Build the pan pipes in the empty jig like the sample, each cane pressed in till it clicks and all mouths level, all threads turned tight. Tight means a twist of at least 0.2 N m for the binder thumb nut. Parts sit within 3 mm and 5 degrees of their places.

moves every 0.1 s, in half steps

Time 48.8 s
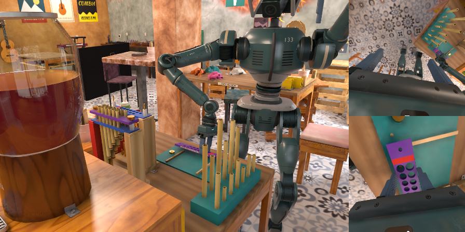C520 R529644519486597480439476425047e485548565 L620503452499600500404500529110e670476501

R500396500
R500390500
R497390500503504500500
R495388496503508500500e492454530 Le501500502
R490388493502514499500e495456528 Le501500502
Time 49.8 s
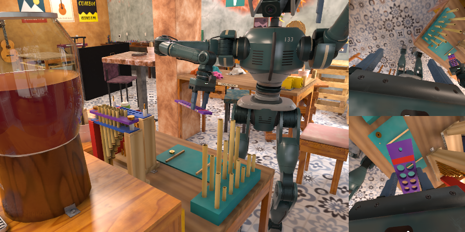C520 R519589516483598490413480455047e481528579 L620503452499600500404500529110e670476501

R432446480502574496500
R431458483502574496500
R429470487501574494500
R427476488499574496500
R427482491499574496500e501492502
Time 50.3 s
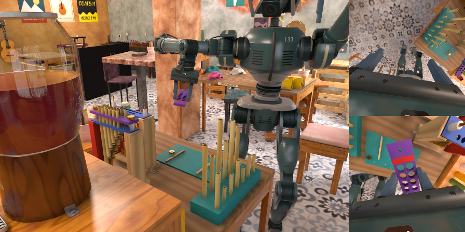C520 R501578511486599502403486520047e482527580 L620503452499600500404500529110e670476501

R427484493498572497500
R427484498498572497500
R427486501498572497500
R424486503498574497500
R420484505496574498500
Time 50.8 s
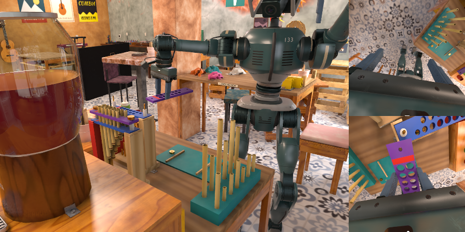C520 R481574510494600508437490577047e482526581 L620503452499600500404500529110e670476501

R421484507494572499500
R420484512494572499500
R420486515494572499500
R420484518494572499500
R417486522496572501500e502492503
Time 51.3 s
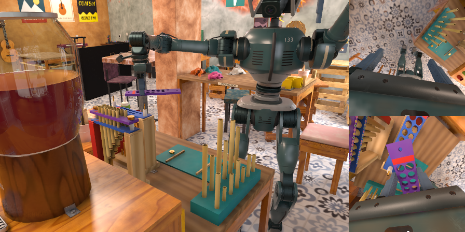C520 R460570513501600505499495600047e482526582 L620503452499600500404500529110e670476501

R418488526495572503500
R419494528495572503500
R422504531495570503500
R434516528497558502500
R458526517497534502500
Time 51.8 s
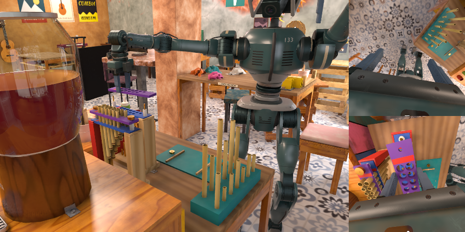C520 R439570521502600500558499581047e482526581 L620503452499600500404500529110e670476501

R481524508498516501500
hold
R500502500
hold
hold
R500510500
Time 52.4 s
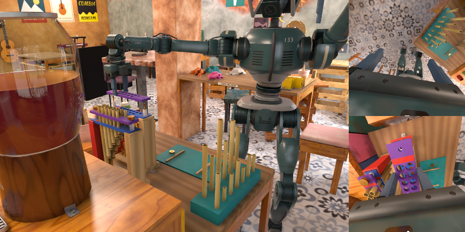C520 R437573522501600499564500577047e481527581 L620503452499600500404500529110e670476501

R500520500
R500528500
R500528500500498500500
R500524500
R501522502
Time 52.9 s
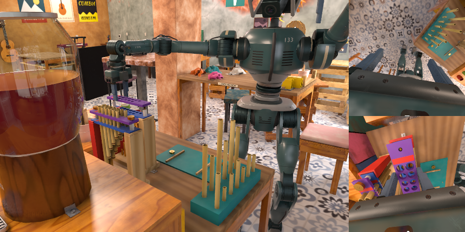C520 R437580522501600499563500577047e481529582 L620503452499600500404500529110e670476501

R502520499
R502516499
R500510500
hold
hold
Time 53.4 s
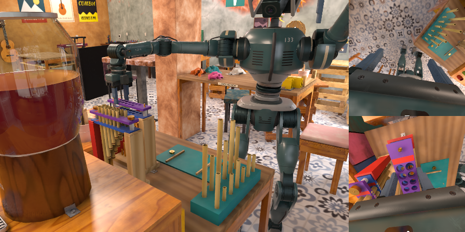C520 R437583522501600499563500577047e481530582 L620503452499600500404500529110e670476501

hold
R500502500500500500510
R500502500500500500508
hold
hold
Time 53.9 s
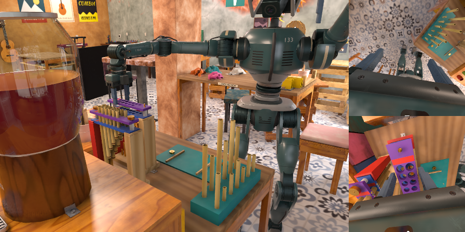C520 R437583522501600499563500577055e481530582 L620503452499600500404500529110e670476501

R500490500
R500476500
R507452495500498500500
R517430490500492500500
R539428479500482500500
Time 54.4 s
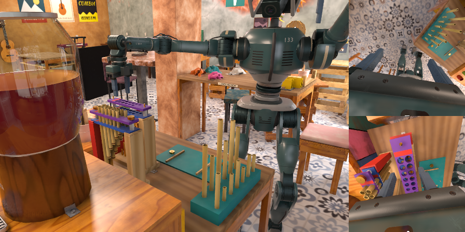C520 R438574521501600499561500579055e481528582 L620503452500600500404500529110e670476501

R566452468500468500500e501480502
R584482460502458499500
R593510458502456499500
R596528459500456500500
R594538463499456498500
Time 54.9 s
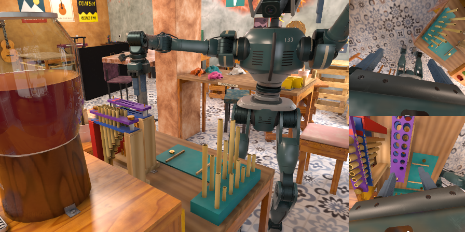C520 R462571510500600500526500597055e482526582 L620503452500600500404500529110e670476501

R594544467499456498500
R592548471500456500500
R593550473500456500500
R595550474500456497500
R593550475500458497500e503498473
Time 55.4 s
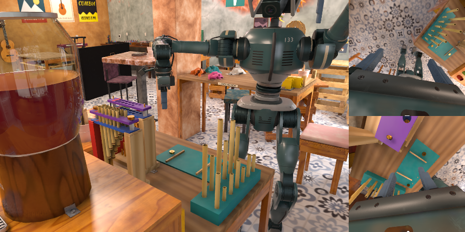C520 R487584503501600500486500599055e482528579 L620503452500600500404500529110e670476501

R594550480499456498500
R593548483500456500500
R594550484500456500500
R594550487499456498500
R596552490499454498500
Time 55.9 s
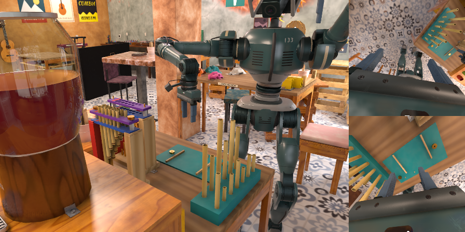C520 R513597499501600500448500585055e483529568 L620503452500600500404500529110e670476501

R593552493500456500500
R594556494500456500500
R591558497500456500500e520514442
R586562500500456500500e526516437
R582570501499458498500
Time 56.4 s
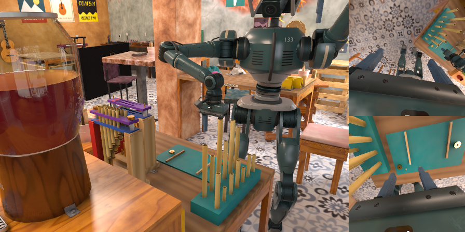C520 R537613498500600500418500557055e488533553 L620503452499600500404500529110e670476501

R573578502499462498500
R561584503500468500500
R548588502500476500500
R531578502500484500500
R514558502
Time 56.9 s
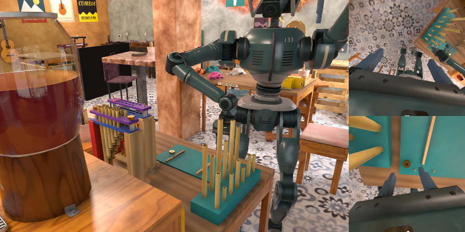C520 R550634499500600501407500537055e496545540 L620503452499600500404500529110e670476501

R503534500499498498500
hold
R500502500
Re502494496
hold
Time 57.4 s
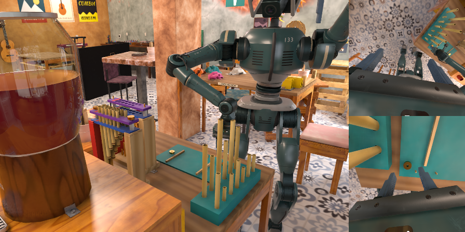C520 R550637499501600500407501537055e497547540 L620503452499600500404500529110e670476501

hold
hold
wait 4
R498514501500500500485
R498530501
R498546501
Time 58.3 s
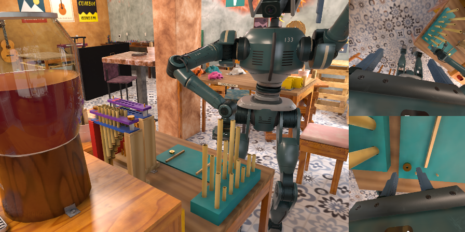C520 R550640499501600500407501537046e498548539 L620503452499600500404500529110e670476501

R498554501
R498550501
R500536500
R500520500
hold
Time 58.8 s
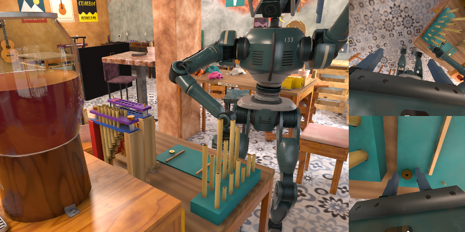C520 R550651499501600500407501537040e500554538 L620503452499600500404500529110e670476501

hold
hold
R500500500500500500495
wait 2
R500500500500500500495
hold
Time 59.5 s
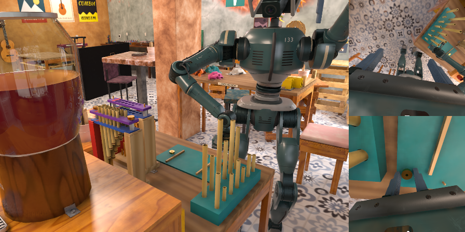C520 R550651499501600500407501537030e500554538 L620503452499600500404500529110e670476501

R500500500500500500495
hold
R500500500500500500495
hold
hold
R500490500500500500505
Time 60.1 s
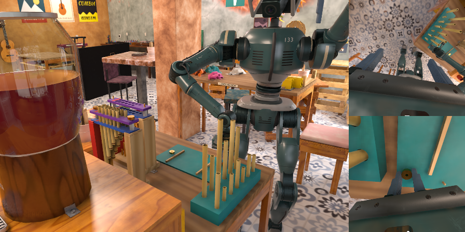C520 R550651499501600500407501537025e500554538 L620503452499600500404500529110e670476501

R500474500
R500448500e488464501
R500418500e483448504
R500398500e479444512
R502390499
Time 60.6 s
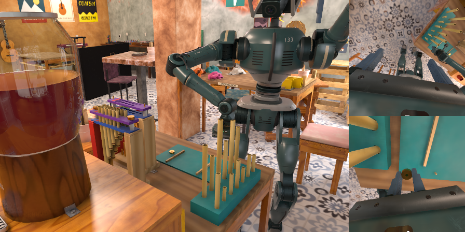C520 R550638499501600500407501537025e496545540 L620503452500600500404500529110e670476501

R499388498
R494388499501498502500
R487388499502496499500
R477394499502492499500
R462398498500488500500e482452537
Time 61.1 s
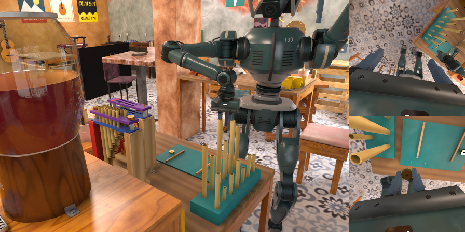C520 R547605499501600500406501533025e491531547 L620503452499600500404500529110e670476501

R444404498500482500500e481458546
R428418499502478499500e478468555
R412432501500474500500
R402450504501470502500
R394464507501468502500
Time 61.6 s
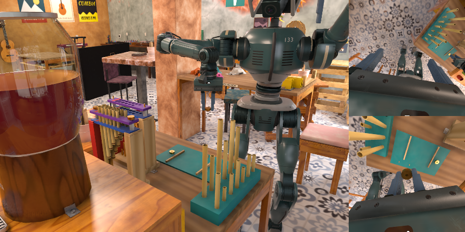C520 R527585499501600500401501512025e485524562 L620503452499600500404500529110e670476501

R394478509500468500500
R389486513500468500500
R388488516501468502500
R390490517501468502500
R390490522500468500500
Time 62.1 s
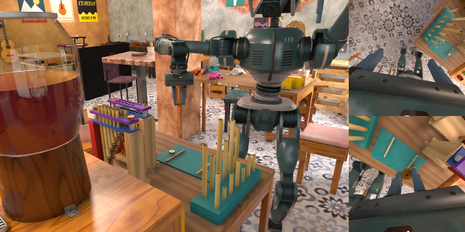C520 R498580503501600500401501483025e482527576 L620503452499600500404500529110e670476501

R393490525500468500500
R390488529498468501500
R393490532498468501500e499496530
R395490535501470502500e500496520
R396488537501470502500
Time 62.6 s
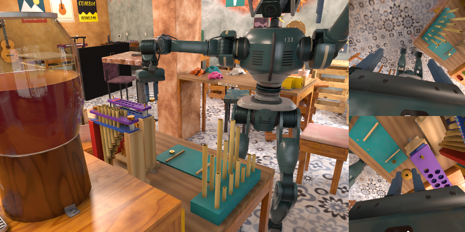C520 R469577510501600499410501457025e481528584 L620503452499600500404500529110e670476501

R397490542501470502500
R397490544500470500500
R398490546500470500500
R400490549501470502500
R402488552500470503500
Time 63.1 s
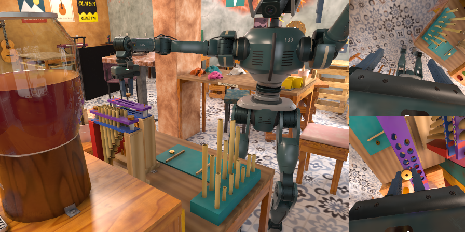C520 R445575521502600499423501436025e481528585 L620503452499600500404500529110e670476501

R408488553498472501500
R422490546500476500500
R444494535501482502500
R468496518501488502500
R487498507
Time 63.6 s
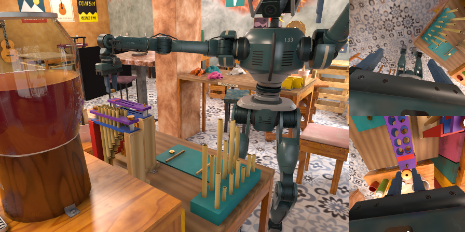C520 R424573533501600499438500422025e482527580 L620503452499600500404500529110e670476501

hold
hold
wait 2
R500500497
hold
hold
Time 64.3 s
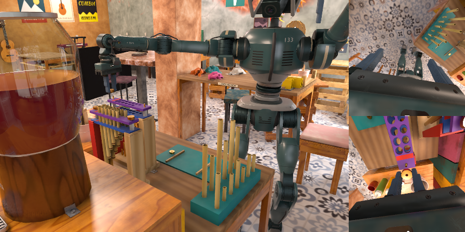C520 R424573532501600499439500421025e482527579 L620503452499600500404500529110e670476501

hold
R503504498
R507510495
R508512494
R508512494
R505514497
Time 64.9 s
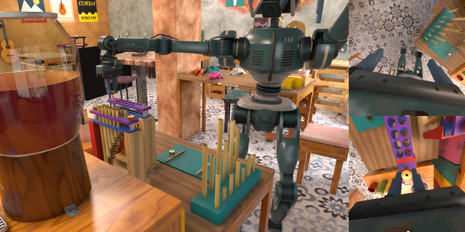C520 R425575531501600499439500421025e481528580 L620503452499600500404500529110e670476501

R502518499
R500520500
R500520500
R500512500
hold
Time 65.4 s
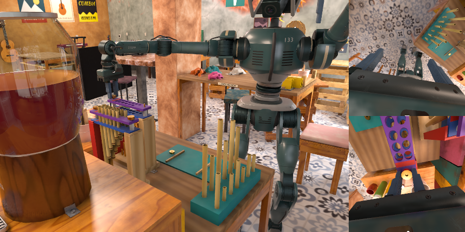C520 R426580531501600499438500421025e481530581 L620503452499600500404500529110e670476501

hold
R500502500500544500500
R500502500501590502500e501492502
R500502500500612500500
R500502500500612500500
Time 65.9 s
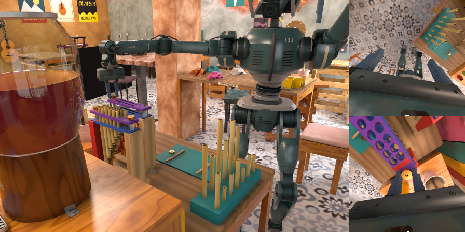C520 R426580531501600499407500462025e481529581 L620503452499600500404500529110e670476501

R500502500500612500500
R500502500500612500500
R500502500500612500500
R500502500501612502500
R498502501501612502500
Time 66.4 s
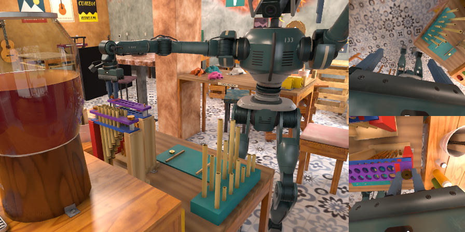C520 R426580531501600499420501559025e481529581 L620503452499600500404500529110e670476501

R497502500500612500500
R497502500500612500500
R498502501500614500500
R498502501500612500500e500492500
R498502501501614502500
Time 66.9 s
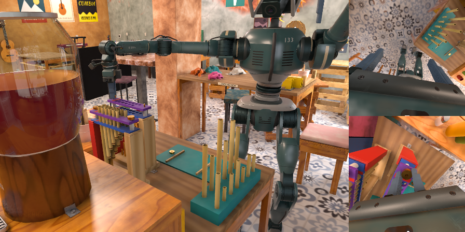C520 R426580531501600499509501600025e481529581 L620503452499600500404500529110e670476501

R498502501501612502500
R498502501500612500500
R498502501500612500500
R498502501500614500500
R498502501500612500500
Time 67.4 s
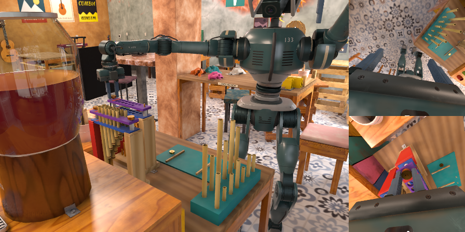C520 R426580531501600499589500545025e481529581 L620503452499600500404500529110e670476501

R498502501500612500500
R498502501500612500500
R498502501500606500500
R498502501500568500500
hold
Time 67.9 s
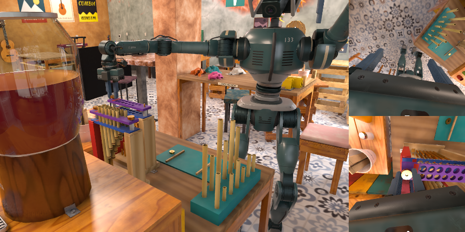C520 R426580531501600499592499461025e481529581 L620503452499600500404500529110e670476501

hold
hold
R500502503500500500510
R500502503500500500507
R500502500
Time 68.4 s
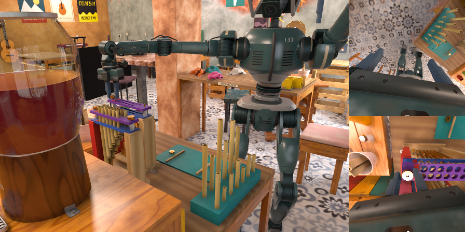C520 R426580531501600499590498457032e481529582 L620503452499600500404500529110e670476501

hold
R500500497500476500500
R500500497500434500500e502494499
R500500500500404500500
R502498499500394500500
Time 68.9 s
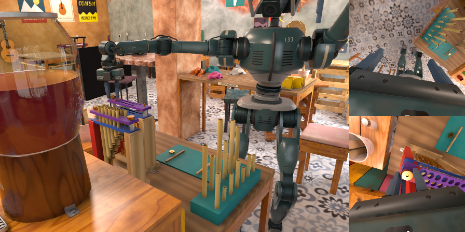C520 R426580531501600499599499486032e481529581 L620503452499600500404500529110e670476501

R500500500500394500500
R500500500500392500500
R500500500500392500500
R500500500500392500500
R500500500500394500500
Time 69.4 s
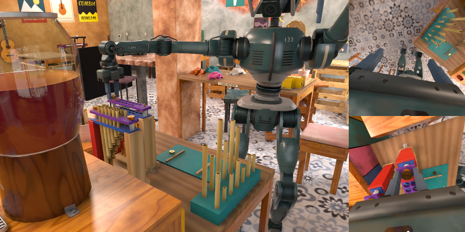C520 R426580531501600499559500581032e481529581 L620503452499600500404500529110e670476501

R500500500500394500500
R500500500500392500500
R501500502500392500500e500492500
R501500502500390500500
R500498500500390500500
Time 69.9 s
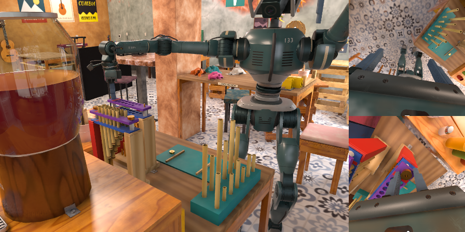C520 R426580531501600499466501594032e481529581 L620503452500600500404500529110e670477501

R500498500500394500500
R500500500500392500500
R500500500500392500500
R500500500500394500500
R500500500500392500500
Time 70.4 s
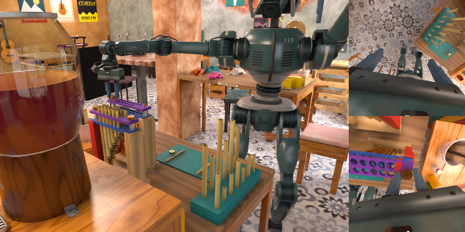C520 R426580531501600499406501533032e481529582 L620503452499600500404500529110e670477501

R500500500500392500500
R500500500500394500500
R500500500502392499500
R500500500502392499500
R500500500500392500500e498496501
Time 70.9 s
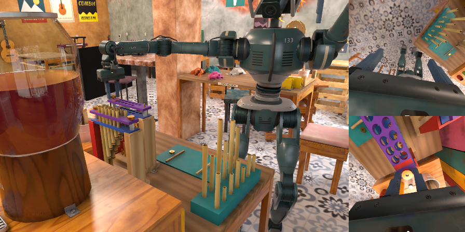C520 R426580531501600499426500432032e481530582 L620503452499600500404500529110e670477501

R500500500499394498500
R500500500499392498500
R500500500500390500500
R500500500500392500500
R500500500500416500500
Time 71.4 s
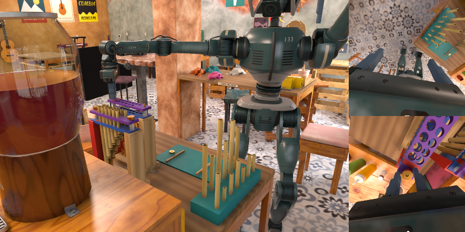C520 R426580531501600499515499401032e481530582 L620503452499600500404500529110e670476501

R500500500500458500500
hold
hold
R501500502500500500495
hold
